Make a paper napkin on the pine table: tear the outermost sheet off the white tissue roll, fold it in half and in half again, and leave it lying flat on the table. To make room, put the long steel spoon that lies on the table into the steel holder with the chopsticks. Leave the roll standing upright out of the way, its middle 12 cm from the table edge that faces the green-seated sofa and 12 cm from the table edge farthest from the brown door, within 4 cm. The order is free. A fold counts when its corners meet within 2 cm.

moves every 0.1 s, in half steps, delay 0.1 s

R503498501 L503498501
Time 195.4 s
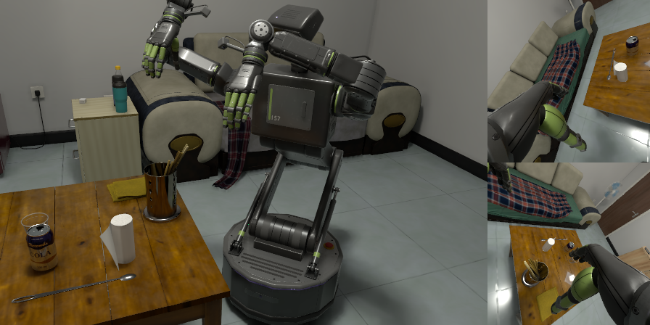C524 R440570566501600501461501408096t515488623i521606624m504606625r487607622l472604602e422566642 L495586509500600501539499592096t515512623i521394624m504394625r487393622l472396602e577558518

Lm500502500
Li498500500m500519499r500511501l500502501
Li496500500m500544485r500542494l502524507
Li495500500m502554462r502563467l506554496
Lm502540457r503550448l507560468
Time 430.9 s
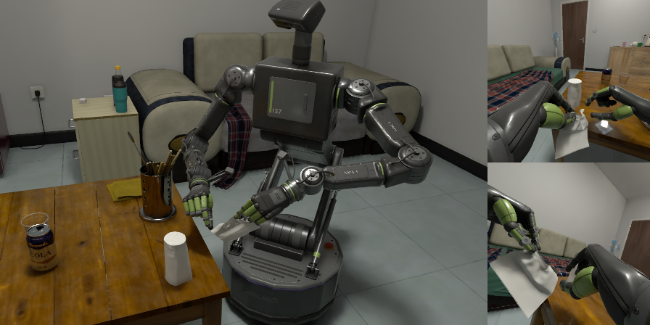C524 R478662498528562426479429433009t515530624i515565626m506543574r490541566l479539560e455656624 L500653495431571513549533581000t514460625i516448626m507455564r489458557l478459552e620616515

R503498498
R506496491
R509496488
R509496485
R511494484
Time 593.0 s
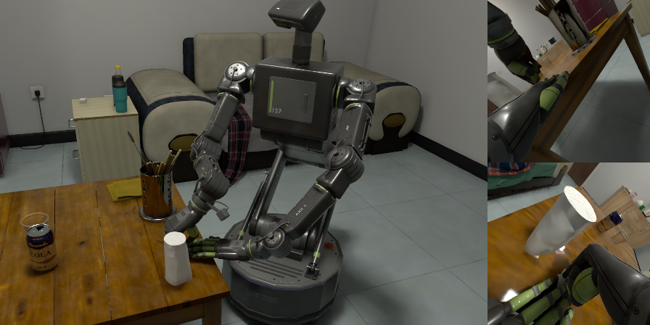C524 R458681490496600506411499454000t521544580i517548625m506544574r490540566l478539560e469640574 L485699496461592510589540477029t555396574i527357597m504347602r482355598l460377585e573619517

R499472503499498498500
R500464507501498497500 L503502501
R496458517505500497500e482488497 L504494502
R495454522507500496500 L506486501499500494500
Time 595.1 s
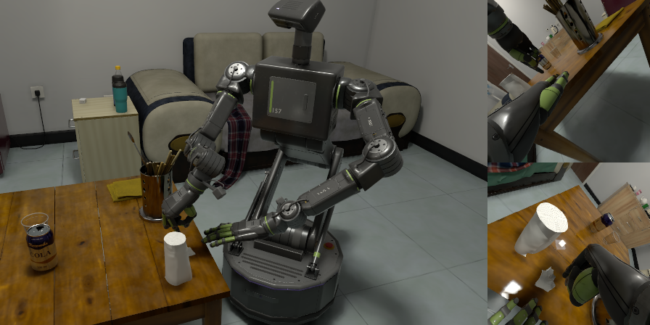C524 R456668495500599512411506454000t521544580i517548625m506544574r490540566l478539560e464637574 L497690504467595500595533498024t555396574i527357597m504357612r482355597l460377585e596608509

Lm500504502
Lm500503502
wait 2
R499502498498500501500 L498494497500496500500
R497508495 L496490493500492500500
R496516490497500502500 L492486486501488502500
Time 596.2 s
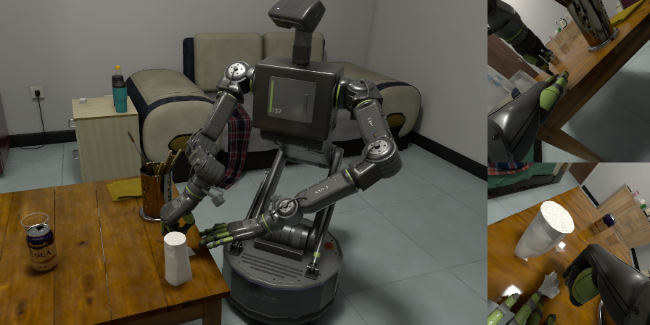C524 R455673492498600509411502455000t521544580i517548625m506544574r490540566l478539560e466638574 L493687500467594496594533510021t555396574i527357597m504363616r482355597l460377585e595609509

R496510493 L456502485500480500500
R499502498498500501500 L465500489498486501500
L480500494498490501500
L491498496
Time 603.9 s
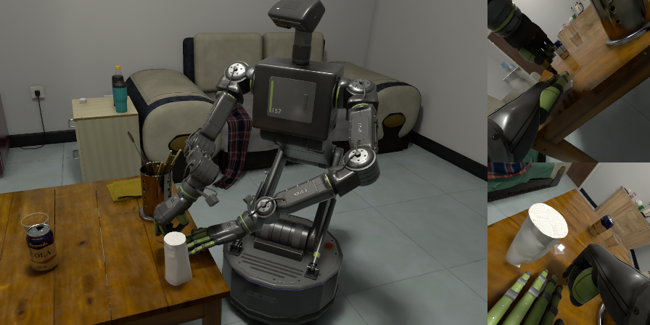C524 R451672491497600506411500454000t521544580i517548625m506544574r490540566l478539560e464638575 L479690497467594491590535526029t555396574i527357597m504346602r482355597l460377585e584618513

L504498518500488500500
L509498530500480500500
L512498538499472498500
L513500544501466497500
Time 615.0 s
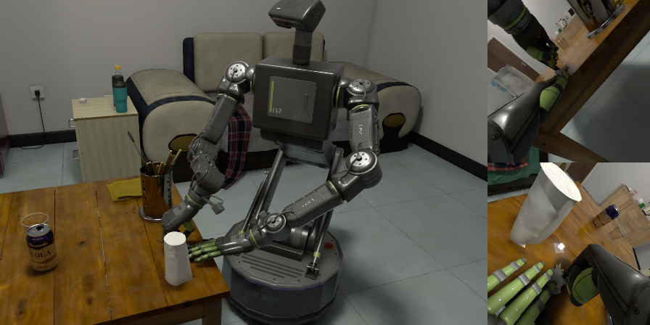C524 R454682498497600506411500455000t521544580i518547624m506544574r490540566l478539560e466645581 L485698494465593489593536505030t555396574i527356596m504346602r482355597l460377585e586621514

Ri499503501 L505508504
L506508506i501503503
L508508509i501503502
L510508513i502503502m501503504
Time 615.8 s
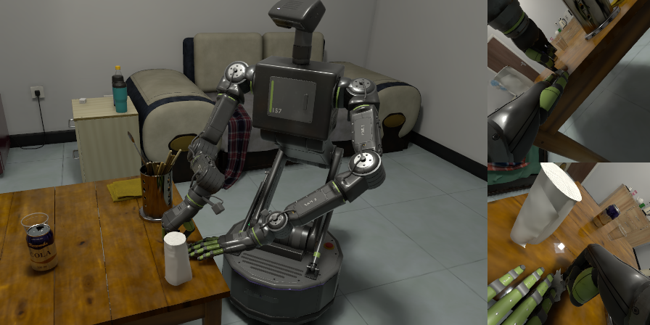C524 R454682498497600506411500454000t521544580i517547624m506544574r490540566l478539560e466645581 L487698497465593488593536506030t555396574i527356595m504346601r482355597l460377585e588621514

L505506511m502505505
L504506507i501503503
Ri499504501 L503506505m502506506
Ri500502501 Li501502504
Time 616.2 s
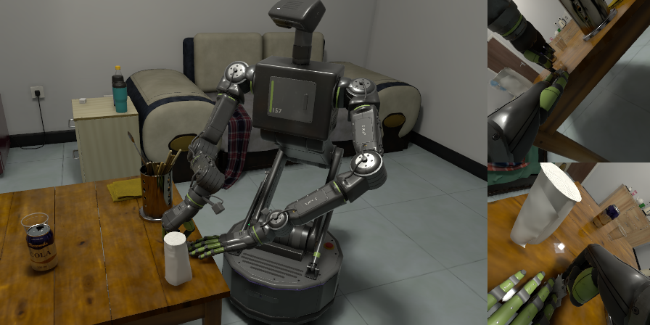C524 R454682498497600506411500454000t521544580i517548624m506544574r490540566l478539560e466645581 L488698498465593488593535506030t555396574i527356594m504346601r482355597l460377585e589622514

Li501503504
Li500504505m502505506
R500498500500500500500i499504501 Li500504505
Li500504505m501505506
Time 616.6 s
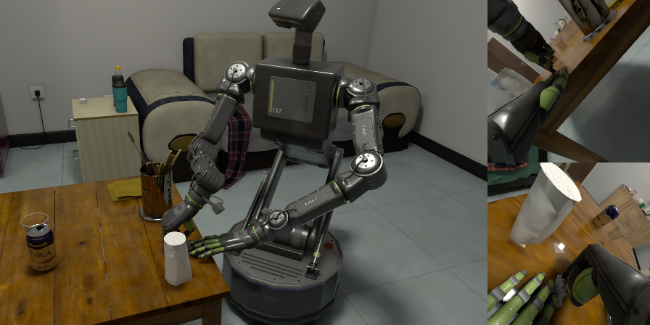C524 R454682498497600506411500454000t521544580i517547624m506544574r490540566l478539560e466645581 L488698499465593488593536506030t555396574i527356595m505346601r482355597l460377585e590622514

R500496500
R503490501502498499500i499505502 Li500504505m501506506
R502480499 L504508502i500504506m501506506
R502470496500500500500i501497499
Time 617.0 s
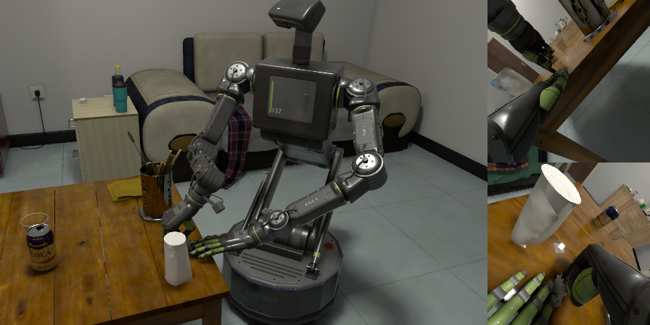C524 R455680498497600507411500454000t521544580i516553626m506544574r490540566l478539560e466645581 L488698499465593489593536505030t555396574i527356596m504347602r482355597l460377585e590622514

R505464492i501495499
R505466490 Li500503504
R505472492 Li500503503m501505506
R502484496
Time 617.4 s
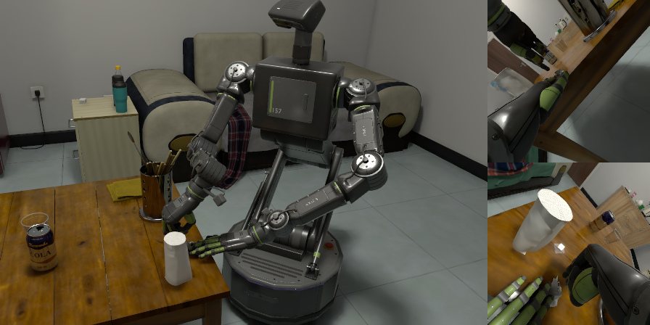C524 R455674496497600507411500454000t521544580i517548625m506544574r490540566l478539560e466642578 L488698499465593489593536505030t555396574i527356596m505347602r482355597l460377585e590622514

R502492499
hold
Li500503502
Ri500501500 L501508502i500503502
Ri502506502 Li500503501
Li500502500m501504504
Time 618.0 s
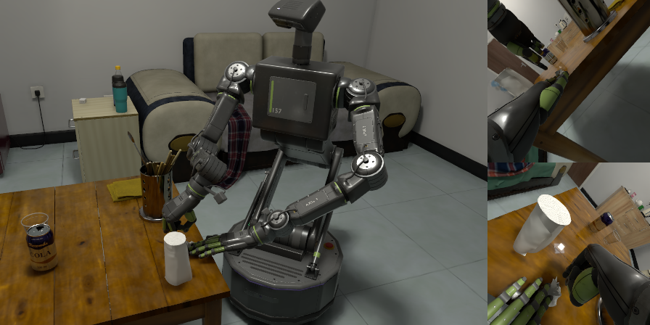C524 R456672495497600507411500454000t521544580i517548625m506544574r490540566l478539560e466641577 L488698499464593489593536505029t555396574i527357598m505347603r482355597l460377585e590622514

Ri502506501 Li500500497
Ri501506501 Li500501500
Ri501506501 L504506502i499504503
Ri500506501 Li499503503
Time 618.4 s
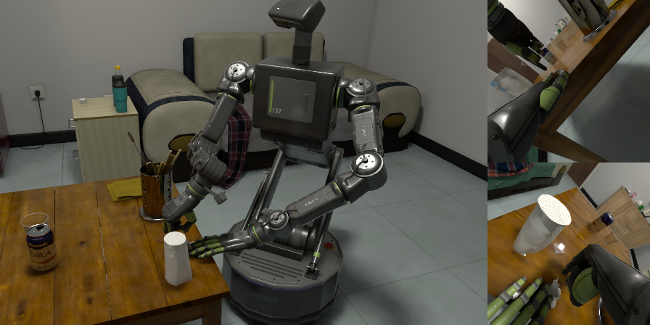C524 R456672495497600507411500454000t521544580i520556626m506544574r490540566l478539560e466641577 L488698499465593489593536505030t555396574i527356594m505346601r482355597l460377585e590622514

Ri500506500 Li500503504
Ri500506500
Ri500506500
Ri500506500 Li500504506
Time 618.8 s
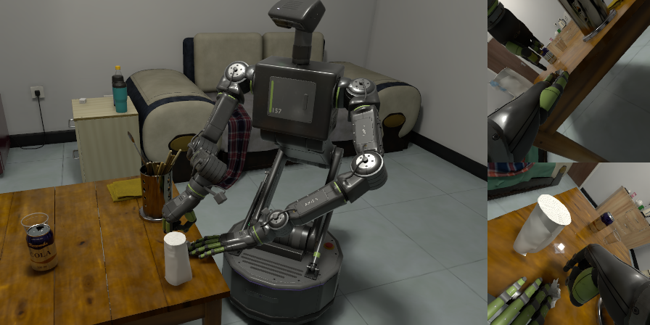C524 R456672495497600507411500454000t521544580i520564627m506544574r490540566l478539560e466641577 L488698499465593489593536505029t555396574i526357595m505346601r482355597l460377585e590622514

Ri501506500 Lm500506506
Ri501506499 Li500503505
Ri500506499
Ri500506499
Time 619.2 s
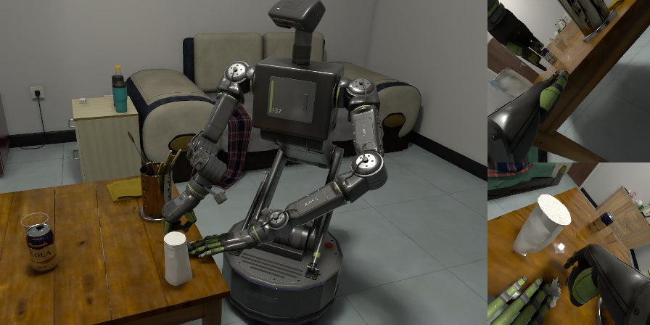C524 R456672495497600507411500454000t521544580i521571627m506544574r490540566l478539560e466641577 L488698499465593489593536505029t555396574i526356596m504347602r482355597l460377585e590622514

Ri500508499
R500498504498498501500i501509499 Li501504504
R501500509496494505500
R503504517495488510500i500504500
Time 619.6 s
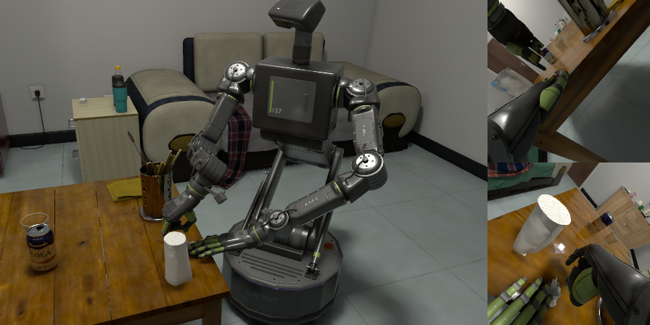C524 R456672496497600506411500453003t521544580i521580626m506544574r490540566l478539560e466642578 L488698499465593489593536505029t555396574i526356597m504347602r482355597l460377585e590622514

R505506527492482514500 Lm501505505
R507508534489480516500
R508508535489478516500
R510510531489476516500 Lm501504505
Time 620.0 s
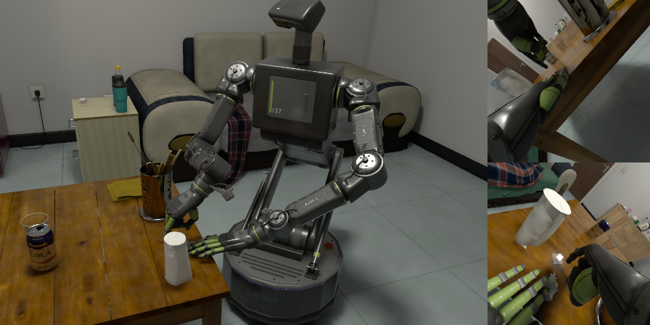C524 R456674500486599499418488443005t521544580i521584625m506544574r490540566l478539560e462647587 L488698499465593489593536505029t555396574i526356596m504347602r482355597l460377585e590622514

R510510527487474517500
R511510521489476516500
R513510518490478514500e476504541 Li501504505
R512510511490482511500
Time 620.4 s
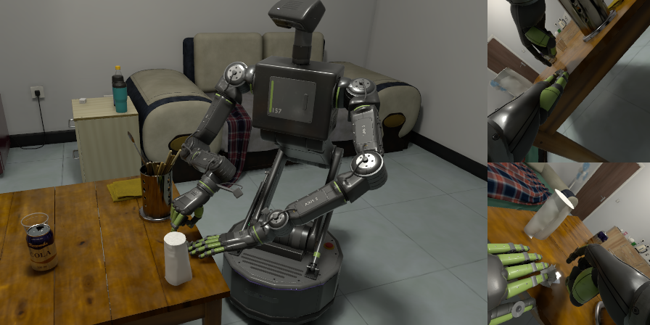C524 R458676506475596487433473431005t521544580i521584625m506544574r490540566l478539560e457651599 L488698499465593489593536505030t555396574i527356596m505347602r482355597l460377585e590622514

R509506506493486507500 Li501505505
R505502504 Lm500505505
R501500502500498500500
hold
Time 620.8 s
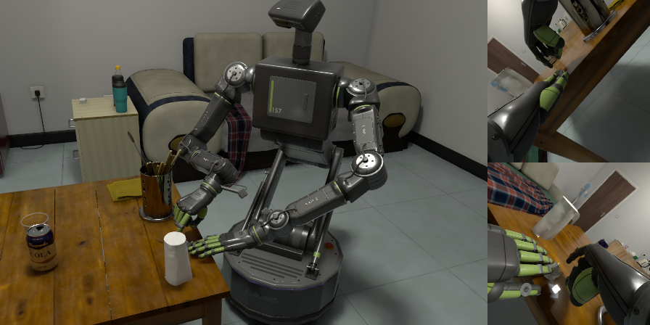C524 R460678507471594479442466426005t521544580i521584625m506544574r490540566l478539560e454651604 L488698499465593489593536505029t555396574i527356596m505347602r482355597l460377585e590622514

R500498500
Lm500504505
R502502503
R505508509498500501500
R509514511
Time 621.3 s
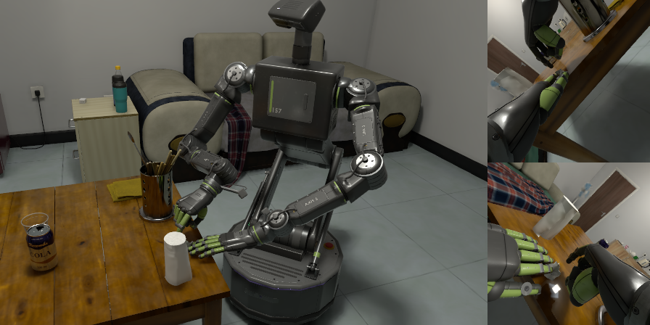C524 R460678507471594480442466426005t521544580i521584625m506544574r490540566l478539560e454651604 L488698499465593489593536505029t555396574i527356596m505347602r482355597l460377585e590622514

R511518514501500502500 Li501505505
R509520511501500502500
R506518506
R504516502 Lm500504504
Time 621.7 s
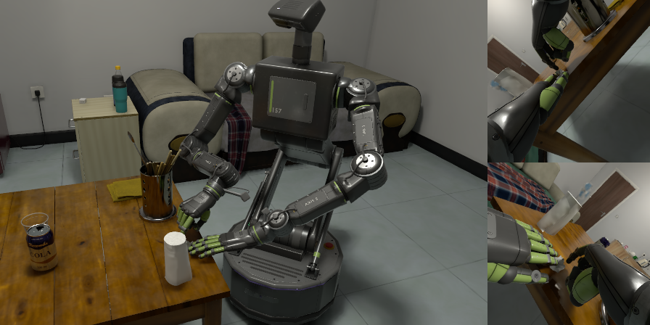C524 R462682510470593480443465426005t521544580i521584625m506544574r490540566l478539560e456653606 L488698499465593489593536505029t555396574i527357596m504347602r482355597l460377585e590622514

R501512502
R500506500 Li501505506
hold
hold
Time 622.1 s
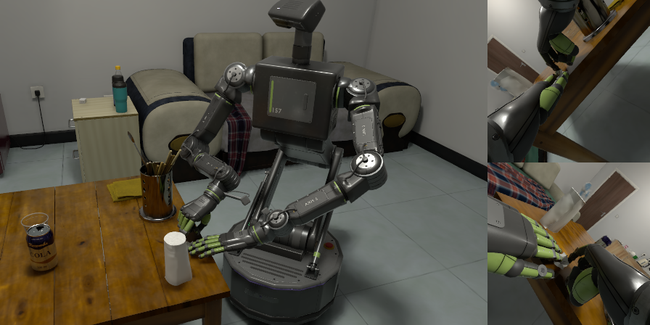C524 R462685510470593479443465426005t521544580i521584625m506544574r490540566l478539560e456654607 L488698499465593489593536505029t555396574i527356596m504347602r482355597l460377585e590622514

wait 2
Li500505506
R501502502
R501504502
R501504502
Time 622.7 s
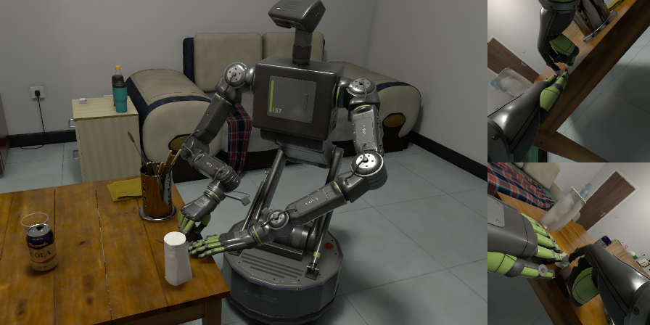C524 R463685510470593479443465426005t521544580i521585625m506544574r490540566l478539560e456654607 L488698499465593489593536505029t555396574i527356597m504347602r482355597l460377585e590622514

R500506500i501498500 Li501505505
Lm500504503
Ri501497500
L503510501
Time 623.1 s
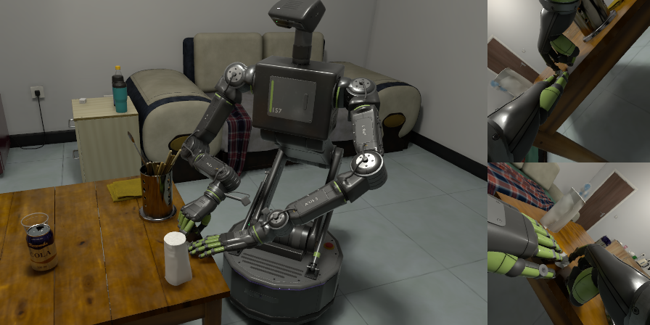C524 R462685510470593479443464426005t521544580i521585625m506544574r490540566l478539560e457654607 L488698499465593489593536505029t555396574i527356597m504347602r482355597l460377585e590622514

Ri501496500
L503508501m501503504
Li501506505m501504505
Lm501503504
Ri501496501
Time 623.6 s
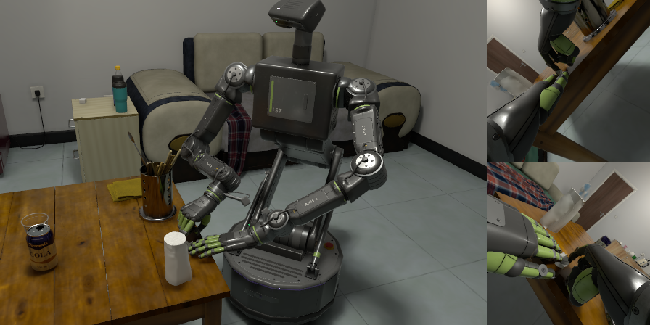C524 R462685510470593478443464426005t521544580i521584625m506544574r490540566l478539560e457654607 L487698499465593489593536505029t555396574i527357596m504347602r482355597l460377585e590622514

Li500505506
R501506502 Li500506507m500503504
R500506500 Li500505506
R499506498i500497500
R498506497i500497499
R496506493i500499499
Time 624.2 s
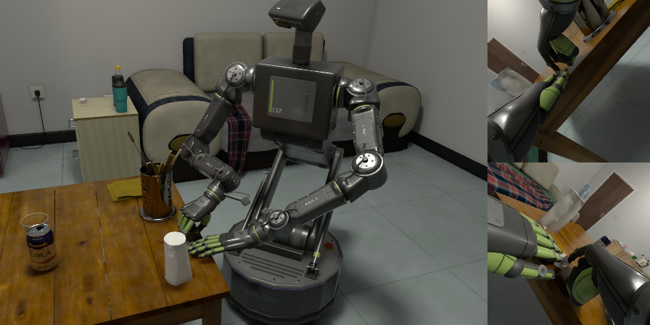C524 R462685510470593478443464426004t521544580i521583626m506544574r490540566l478539560e456654607 L488698499465593489593536505029t555396574i527357597m504347602r482355597l460377585e590622514

R493506493i500501499 Lm500503503
R493506493i500503499
R493504493i500504500
R494504494i500503501 Li501505506
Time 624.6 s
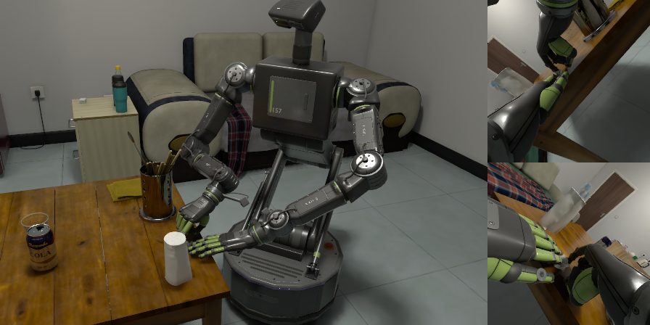C524 R461685508470593479443464426004t521544580i521584624m506544574r490540566l478539560e456653606 L488698499465593489593536505029t555396574i527357597m504347602r482355597l460377585e590622514

Ri501499502
Ri501495502
Ri501493502
Ri500492501 Li500506506
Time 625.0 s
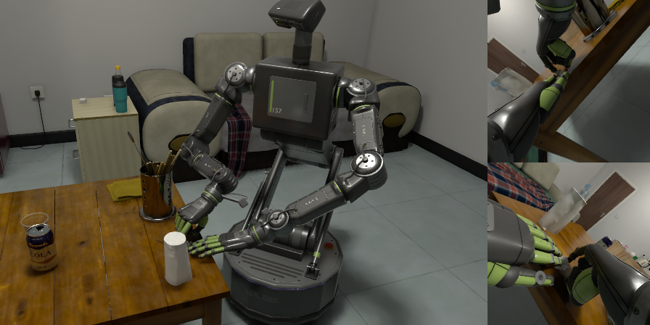C524 R461685508470593479443465426005t521544580i521586626m506544574r490540566l478539560e456653606 L488698499465593489593536505029t555396574i527356597m504347602r482355597l460377585e590622514

Ri500492499
Ri500497499
Ri500500499 Lm501502503
Ri499501499
R500504500i499500499
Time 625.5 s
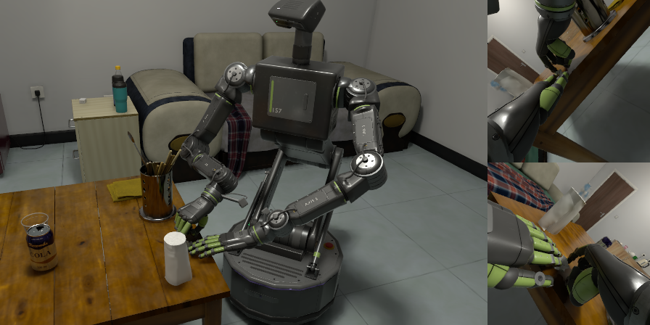C524 R460685507470593478443464426005t521544580i521585626m506544574r490540566l478539560e456653606 L487698499465593489593536505029t555396574i527357597m504347602r482355597l460377585e590622514

R498504497i499499499 Lm500502502
R496504493i500497499 Lm500503502
R495504491i501497501
R496504490i502497502
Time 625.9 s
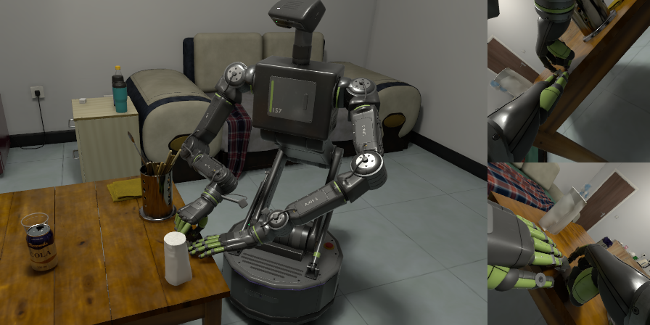C524 R460685507470593479443465426004t521544580i520584624m506544574r490540566l478539560e457653605 L487698499465593489593536505029t555396574i526356597m504347602r482355597l460377585e590622514

R498506489i502495502 Lm500502502
R498506489i502497502
R501508490i502500501 Li501506507
R501508490i502503500
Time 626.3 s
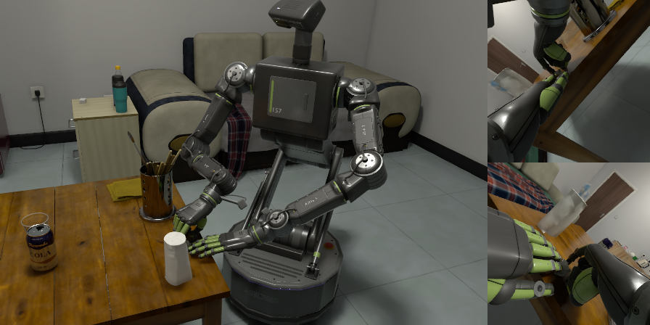C524 R460685504470593478443464426003t521544580i521581626m506544574r490540566l478539560e457653603 L487698499465593489593536505029t555396574i526356597m504347602r482355597l460377585e590622514

R501508490i502506499
R501506490i500506498 Lm500501502
R502504492i499506498
Ri497504498 L504508502
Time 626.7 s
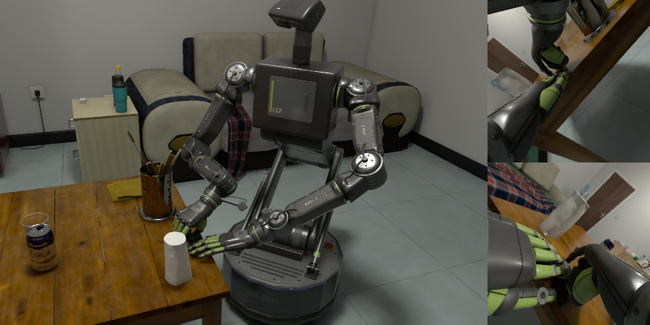C524 R460685502470593479443464426005t521544580i523586625m506544574r490540566l478539560e458653601 L487698499465593489593536505030t555396574i526356597m504347602r482355597l460377585e590622514

Ri497500499 Li501507507
R500498500i498496501
Ri501496502
Ri502494502 Li501508507
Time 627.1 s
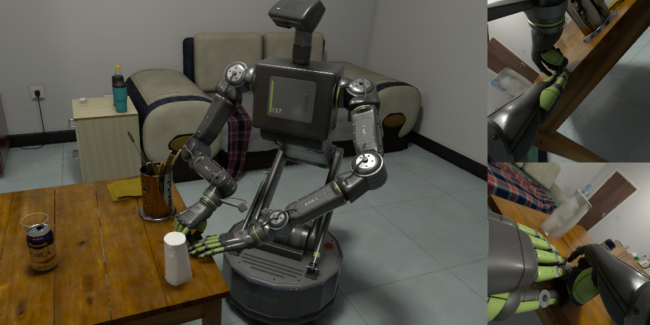C524 R460686502470593479443465426006t521544580i519588624m506544574r490540566l478539560e458652601 L487698499465593489593536505030t555396574i527356596m504346602r482355597l460377585e590622514

R501498502i504493502
R500494500i504492501
R499488498i503491501 Lm500502502
R497482499i500493499
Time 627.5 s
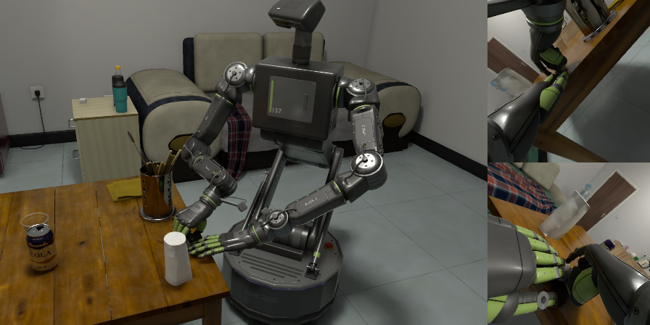C524 R460685501470593479443465426004t521544580i523583626m506544574r490540566l478539560e458652601 L487698499465593489593536505029t555396574i527357596m504346602r482355597l460377585e590622514

R494476501503502498500i498500499 Li502507508
R494470501504504495500i497505499
R495468503507508493500i498507500
R497476507509508492500 Lm500502503
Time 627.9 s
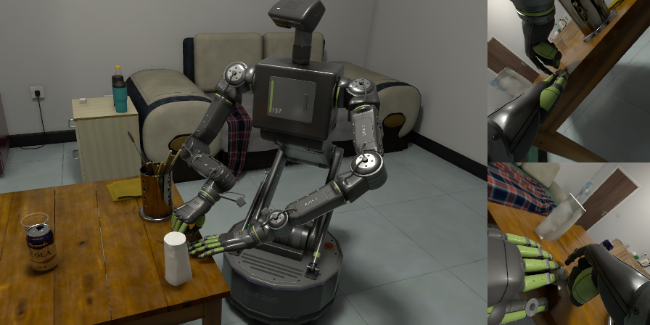C524 R459680502472594481441468426002t521544580i522579626m506544574r490540566l478539560e457651599 L488698499465593489593536505029t555396574i527356596m504347602r482355597l460377585e590622514

hold
R501496502500502500500
hold
Lm500502502
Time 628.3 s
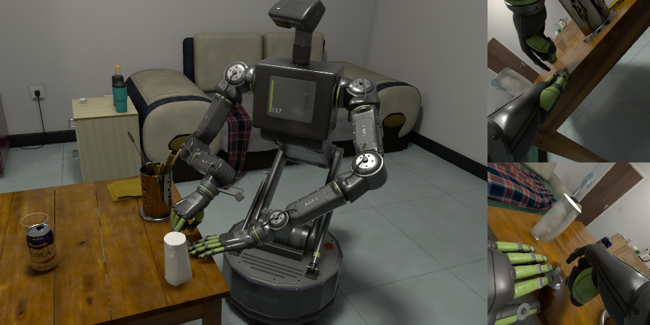C524 R459677502474596486437472428004t521544580i521584626m506544574r490540566l478539560e458651597 L488698499465593489593536505030t555396574i527356597m504346602r482355597l460377585e590622514

R498496501502502499500 Lm500502501
R496494500502504496500 L504504502i501508508
R493488500506508494500 L504496502m500502502
R487482501510516489500 L504486502i501507508
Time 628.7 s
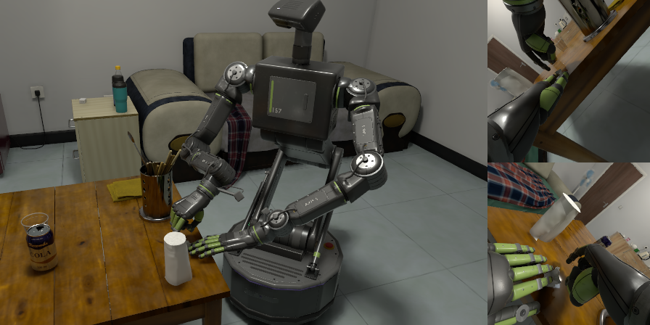C524 R458677502475596487435474428004t521544580i521584626m506544574r490540566l478539560e458650597 L488698499465593489593536505029t555396574i527357597m504347602r482355597l460377585e590622514

R482478502513522487500 L504480502m500499500
R482478502513522487500 L501474502i500503504m500499499
R484480501513520487500 L501474502i499500500m500499499
R489484502508514490500 L501480502i499498497
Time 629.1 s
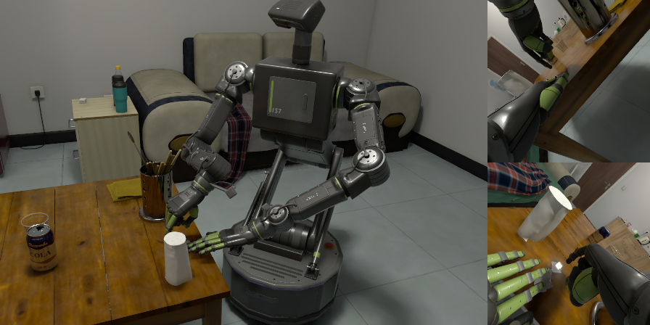C524 R455673503483599499424486437004t521544580i521584626m506544574r490540566l478539560e460648590 L488694499467594489594534505026t555396574i528363604m504347603r482355597l460377585e590617512

R494488501506508494500 L500488500i499496495
hold
R500496500500502500500 L501496502
R501498502 Li500495495
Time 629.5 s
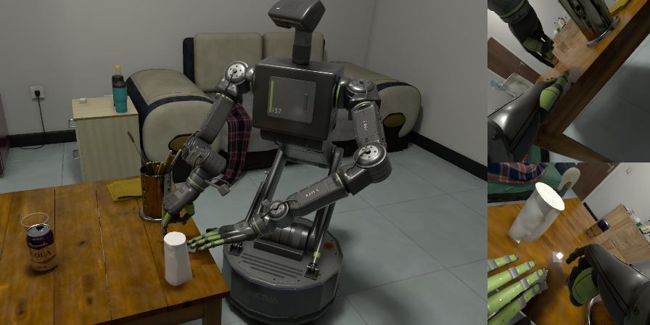C524 R453671503488599505419493442004t521544580i521584626m506544574r490540566l478539560e461646587 L488691499467594489594534505027t555396574i526362603m504347602r482355597l460377585e590614511

hold
L498498504500496500500
L492498510501490502500i501497496
L484500517502482503500
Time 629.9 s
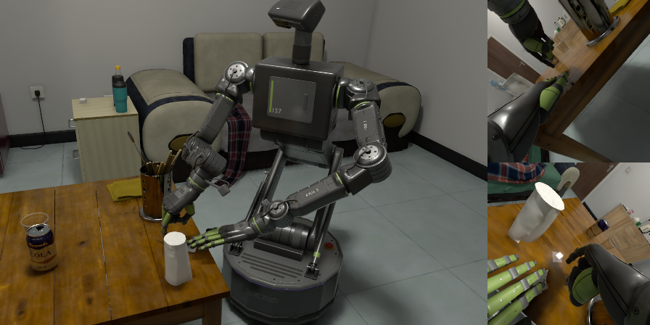C524 R453671503488599504418493443004t521544580i521584626m506544574r490540566l478539560e461646587 L488691499467594488594534506028t555396574i526358599m504347602r482355597l460377585e590614511

L477500524502474503500
L471500530503470505500
L471498532505468504500
L472500531505468504500
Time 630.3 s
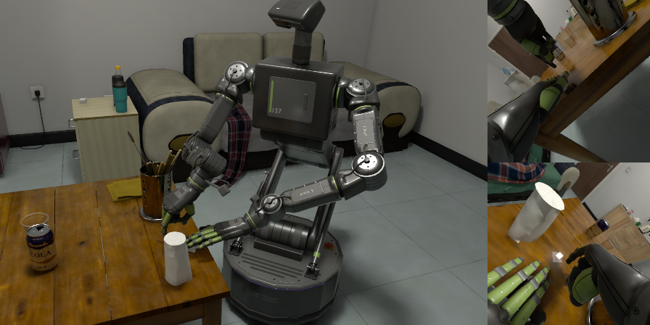C524 R453671503488599504418493443004t521544580i521584626m506544574r490540566l478539560e461646587 L483692504467593485590536524028t555396574i527358599m504347602r482355597l460377585e590624515

L475502527503470505500
L479506523502476503500e476538529
L488510515501486502500e481522519
L496514505498494501500e491514512
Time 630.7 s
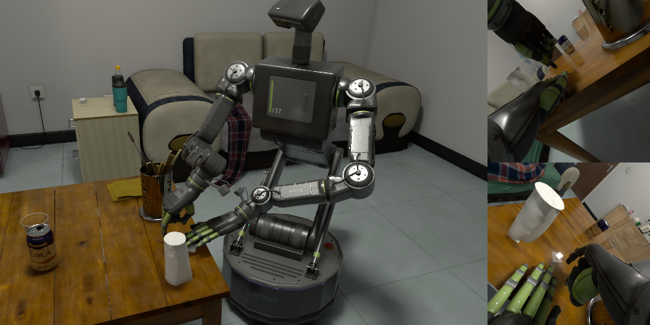C524 R453671503488599504418493443004t521544580i521584626m506544574r490540566l478539560e461646587 L477693510469593481582537544028t555396574i527358599m504347602r482355597l460377585e586634522

L501518502
L501518502500500500500
L500512500
L500508500
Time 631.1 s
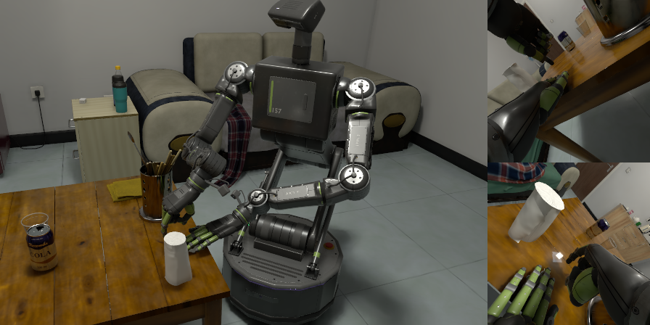C524 R453671503488599504418493443004t521544580i521584626m506544574r490540566l478539560e461646587 L477697510469593479580537546028t555396574i527358599m504347602r482355597l460377585e584637525

L501504502
hold
Li500498497
hold
L501500502i500498497
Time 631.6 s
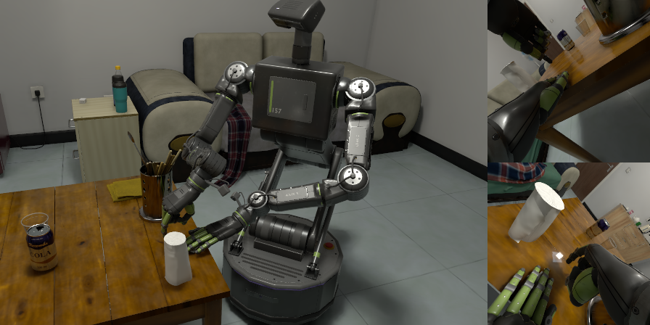C524 R453671503488599504418493443004t521544580i521584626m506544574r490540566l478539560e461646587 L477698510469593480580537546029t555396574i527358599m504347602r482355597l460377585e584638526

L501506502i500498496
L500510500i500498496
L502512499i500498496
L503512501i501499496
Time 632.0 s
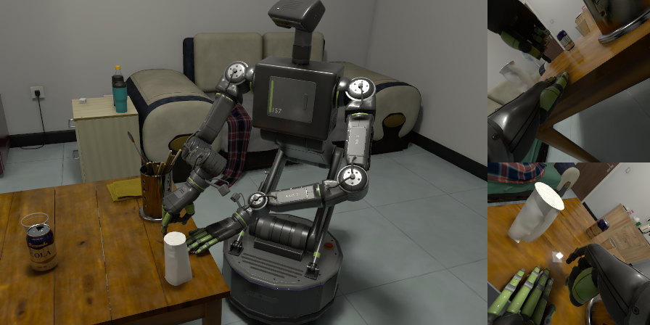C524 R453671503488599504418493443004t521544580i521584626m506544574r490540566l478539560e461646587 L477699510468592479580538546030t555396574i526357597m504345600r482355597l460377585e584639526

L503512501m500502502
Lm500504504
L503510501i501501498r500501502
L503512501t501500501i501501500m500505506r500502503
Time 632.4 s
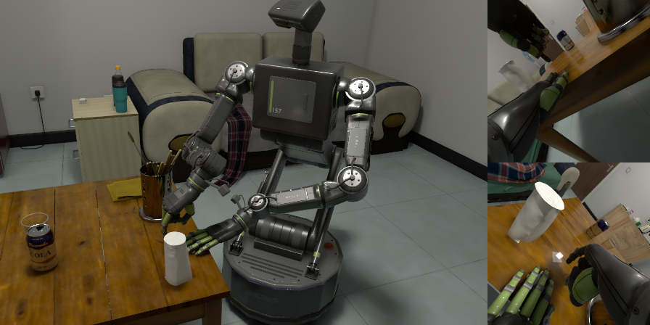C524 R453671503488599504418493443004t521544580i521584626m506544574r490540566l478539560e461646587 L477700510468592479580539546031t555396574i527355593m504344598r482354595l460377585e584640527

Lm500506507
L503512501i500501502m500507508r500501502
L503514501t501501501i500501503m500508509r500502502
Lt500501501m501509510
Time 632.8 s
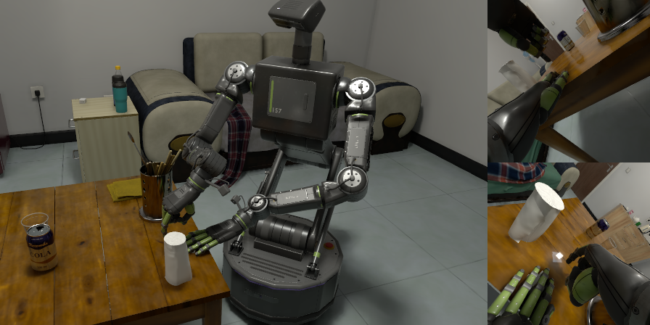C524 R453671503488599504418493443004t521544580i521584626m506544574r490540566l478539560e461646587 L476700510467592478580540546031t555396574i527356593m504343598r482353595l460377585e584641528

L504516502i500501503r500503503
Li499502503m501509510r501504504
Lm501509511r501503502
Lt499500501i499502503m501510511r501504504
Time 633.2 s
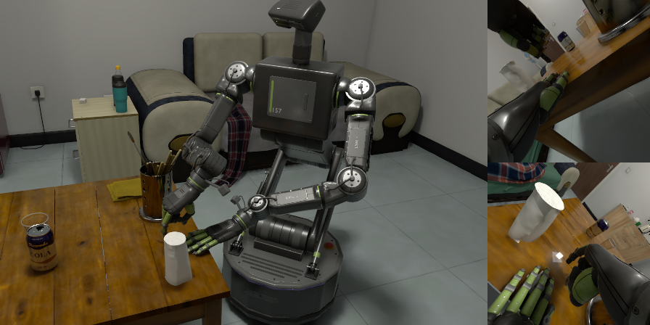C524 R453671503488599504418493443004t521544580i521584626m506544574r490540566l478539560e461646587 L476700510466591478579541545031t555396574i527356595m504345599r482354597l460377585e584641528

Lr501502502
Li500502503m501510511r501503503
Lt501500500i500502503m501510511r501502501
Li500503504m501511511r501503502
Li499502503r501502500
